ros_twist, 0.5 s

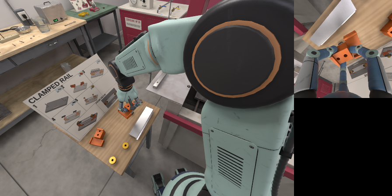R 397 214 1007, 1 2 -100, 36 93 2, 37, tips 0 -25 147, 22 13 146, -25 15 146. Base. Head -12 52. Camera 47 194 1512, 60 -13 -79, -21 -98 0

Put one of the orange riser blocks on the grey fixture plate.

twist: {linear: {x: 0.015, y: -0.243, z: 0.000}, angular: {x: -0.01, y: 0.00, z: -0.44}}
gripper: {position: 0.022}
thumb: {thumb_x: 0.000, thumb_y: 0.000, thumb_z: 0.000}
index: {index_x: 0.000, index_y: 0.000, index_z: 0.000}
middle: {middle_x: 0.000, middle_y: 0.000, middle_z: 0.000}
cmd_vel: {linear: {x: 0.000, y: 0.000}, angular: {z: 0.000}}
head: {pan: 0.00, tilt: 0.00}
